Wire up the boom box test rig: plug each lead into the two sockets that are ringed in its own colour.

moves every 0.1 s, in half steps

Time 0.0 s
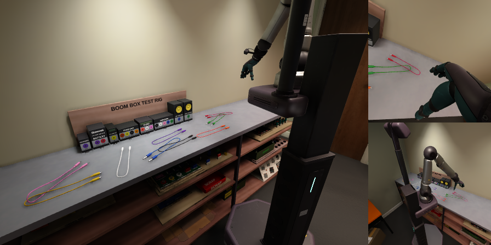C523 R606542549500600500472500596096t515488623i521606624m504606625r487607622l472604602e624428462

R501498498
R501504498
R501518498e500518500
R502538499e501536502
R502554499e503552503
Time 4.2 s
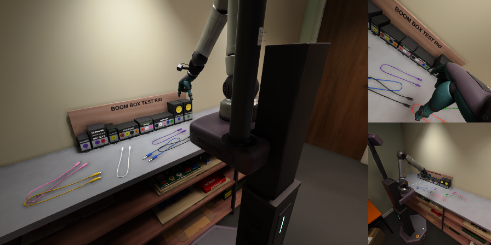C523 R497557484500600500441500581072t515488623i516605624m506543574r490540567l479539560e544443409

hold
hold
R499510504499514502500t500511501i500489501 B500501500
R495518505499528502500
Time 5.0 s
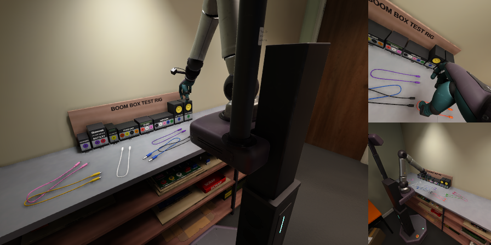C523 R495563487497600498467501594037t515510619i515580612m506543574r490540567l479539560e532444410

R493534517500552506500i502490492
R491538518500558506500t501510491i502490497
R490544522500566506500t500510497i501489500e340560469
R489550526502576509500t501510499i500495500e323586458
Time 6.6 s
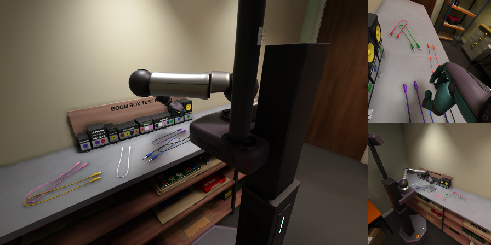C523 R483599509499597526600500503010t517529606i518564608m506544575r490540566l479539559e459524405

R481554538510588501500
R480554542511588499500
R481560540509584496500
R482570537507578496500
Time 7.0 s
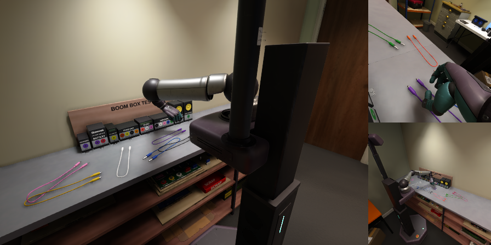C523 R480609516515595528589499454010t517529606i518564608m506544575r490540566l479539559e465535426

R486574527507564498500
R493568517504540499500
R498550506
R500528500
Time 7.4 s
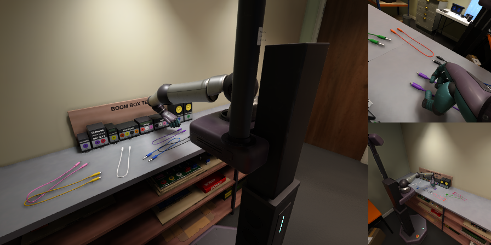C523 R479619519523594526576499435010t517529606i518564608m506544575r490540566l479539559e477544444

hold
R502502501
hold
R504498501499500502500
R504498501
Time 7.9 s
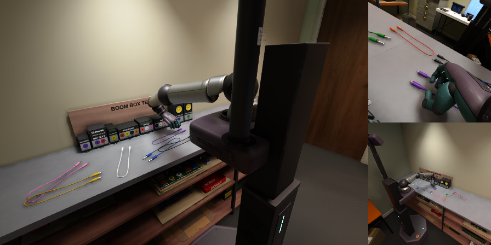C523 R479620519523594526576500435010t517529606i518564608m506544575r490540566l479539559e478545445

R513506512
R526518526
R535530532
R533536530
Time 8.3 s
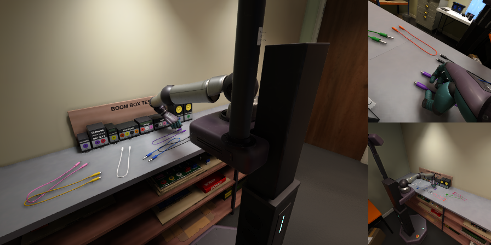C523 R482623522522594526576500435010t517529606i518564608m506544575r490540566l479539559e481547449

R522536518
R512534509
R506526502
hold
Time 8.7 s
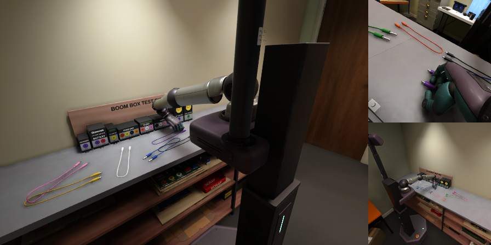C523 R484629525522594526576500435010t517529606i518564608m506544575r490540566l479539559e488552454

hold
hold
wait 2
R502502499
R502504499
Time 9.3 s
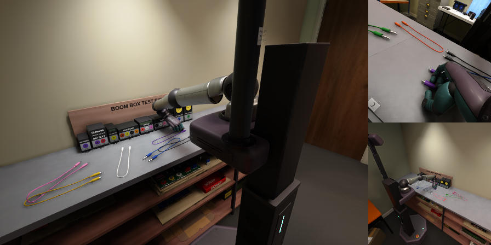C523 R484630525522594526576500435010t518530606i518565608m506544575r490540566l479539559e488552454

Rt500500501
hold
hold
Rt499504501i500495501
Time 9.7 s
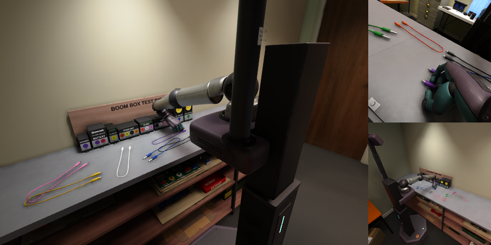C523 R484630525522594526576500435009t518530606i518565607m506544575r490540566l479539559e489552455

hold
Rt500504500
Ri501495500
Rt500502500i501495500
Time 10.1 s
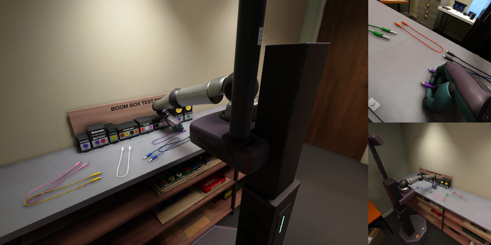C523 R484629525522594526576500435002t518534606i518559608m506543574r490540566l479539559e489552455

Ri501495500
Rt500499500i500499500
Rt500501498i500498498m500500498r500500499l500501499
Rt500504497i500496497m500500497r500500497l500500497
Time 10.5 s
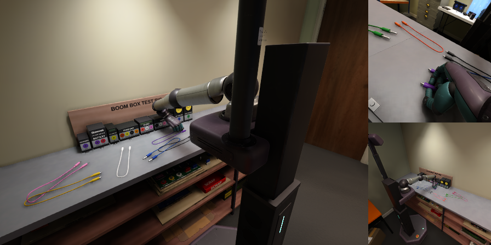C523 R484630525522594526576500435002t518534605i519558607m506544573r490541565l479539559e489552455

Rm500500497
Rt500505499i501495499m500500497r500500497l501500497
Rm500500497r500500497
Rm500500497l501501498
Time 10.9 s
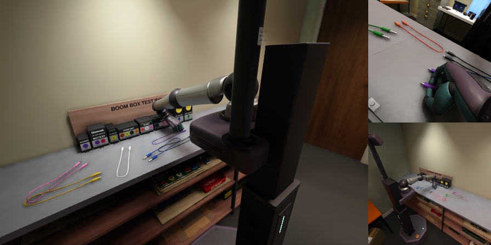C523 R484630525522594526576500435000t518535605i519557607m506544569r490540561l479539555e489552455

Rm500500497r500500497l500500498
hold
Rt500505498m500500497r500501497l500500498
hold
R504498499t501512494i502488494m500501498l500501499
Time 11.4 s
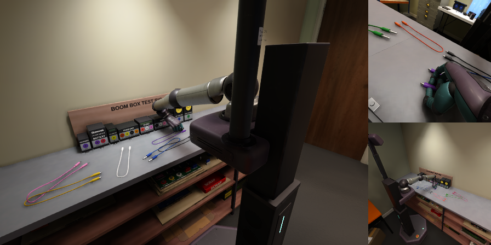C523 R484630525522594526576500435000t518535605i519557607m506544565r490541558l479540552e489552455

R504488499t503521487i504480487r499501500
R501472498500498500500t504526482i506476482m500501499r499501499l500501500
R499450496502496501500t504525483i506478483m500500498l500501499e454472469
R486432484504488501500t503522486i505480486m500501497r500501498
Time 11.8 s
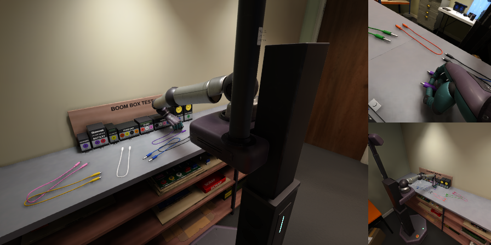C523 R484625525522594526577500436000t518536605i519556607m506545564r490542557l478541552e485550452

R465414468506476502500t502518490i504483489r500501498l500501498
R443404449508462502500t501514492i503486492m500501498r500501498
R430396438510452503500t502517490i504483489r500501499l500501499
R423396432510448503500t502520487i504481487m500500501
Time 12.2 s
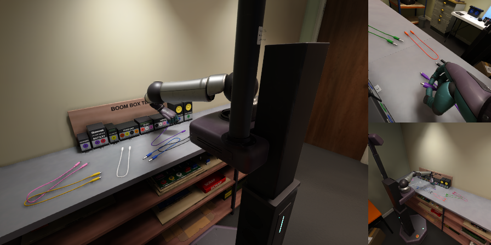C523 R474609517513593534589504455000t518536606i519556608m506546561r490543555l478542550e469539432

R423396432510448503500t503522485i505479484e440442347
R423400432509448505500e456444356
R423400434509448505500t503518489i504482488m500500499e471448362
R421402431509446506500t502514492i503486491r500501499
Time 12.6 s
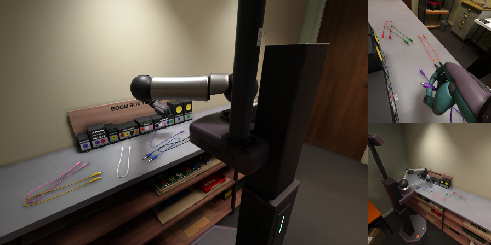C523 R460592506499591541598508484000t518536606i519556608m506546562r490543555l478542550e460529407

R419404431509446506500t502513493i503487492r500501500
R418410428508446508500
R415414425506448508500
R413420423506448510500m500500501r500499501l501500501e519444393
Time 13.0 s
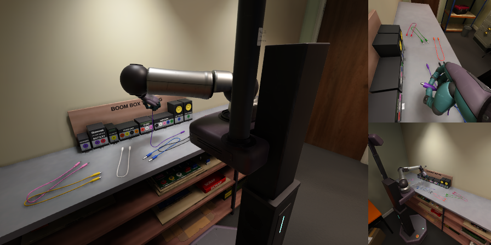C523 R445577494481589542598513516000t518536606i519556608m506546561r490544555l478542550e459518386

R412426420506448510500e522450402
R411432416506448510500e527452408
R408438413504448509500e531452417
R416446421502452509500e528460433
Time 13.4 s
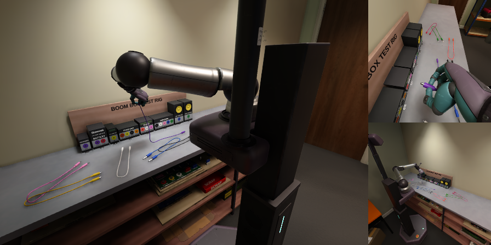C523 R428566480465586536588517545000t518536606i519556608m506546562r490543556l478542551e464509370

R432458436502462509500e524468450
R456472457500474506500
R477484477
hold
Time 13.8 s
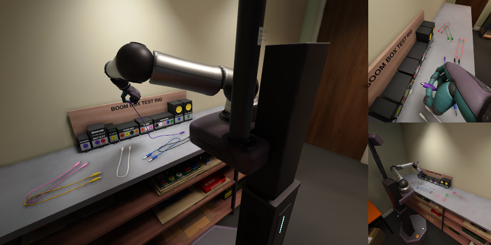C523 R420561472457585530579520557000t518536606i519556608m506546562r490543556l478542551e467505363

hold
hold
hold
hold
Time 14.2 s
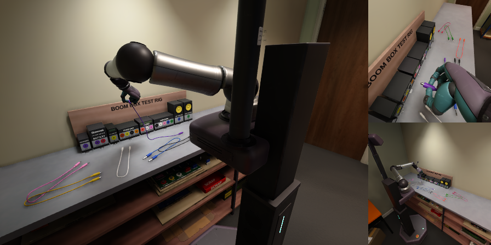C523 R420561472457585530579520557000t518536606i519556608m506546562r490543556l478542551e467504363

R504498499
R507496498
hold
hold
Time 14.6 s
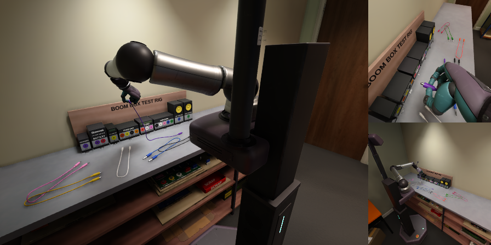C523 R420561472457585530579520557000t518536606i519556608m506546562r490543556l478542551e467504363

hold
hold
B500503500
B500511500
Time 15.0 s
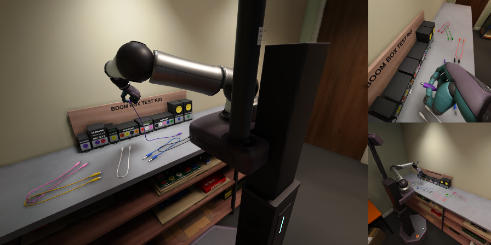C523 R420561472457585530579520557000t518536606i519556608m506546562r490543556l478542551e467504363

B501523500
B502535500
B503545500
B503552500
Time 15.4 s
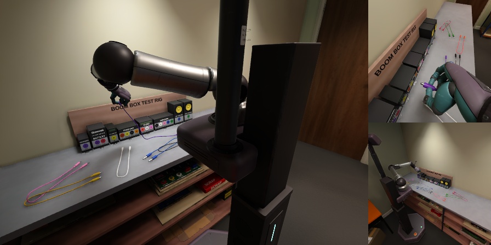C523 R407561464457585530579520557000t518536606i519556608m506546562r490543556l478542551e456504356

B503557499
B503559499
B503557499
B503553500
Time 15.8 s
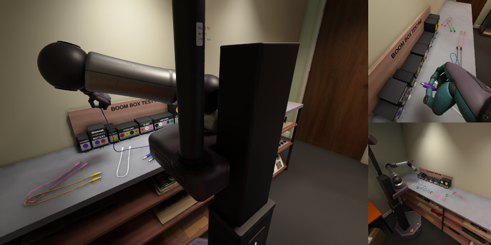C523 R386561450457585530580520557000t518536606i519556608m506546562r490543556l478542551e436504343

B503546500
B502537500
B502526500
B501515500
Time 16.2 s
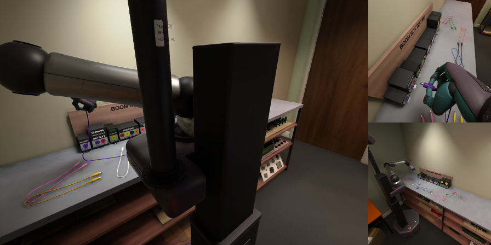C523 R374561443457585530580520557000t518536606i519556608m506546562r490543556l478542551e422504334

hold
R504498501
hold
hold
